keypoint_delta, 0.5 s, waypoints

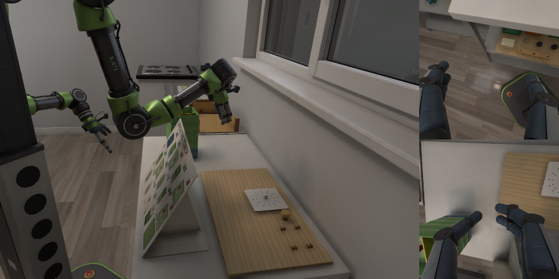R 75 382 1059, 21 96 21, 37 12 -92, 22, tips 0 -20 146, 12 18 147, -12 19 147. L -457 566 1185, 42 84 34, 36 19 -91, 126, tips 0 75 145, 12 -74 147, -12 -74 147. Base. Camera 1513, 2 41 91, 100 -5 0

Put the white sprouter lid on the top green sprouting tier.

R631586379492513464497500456t500500500i500500500m500500500 L500500500 B500500500
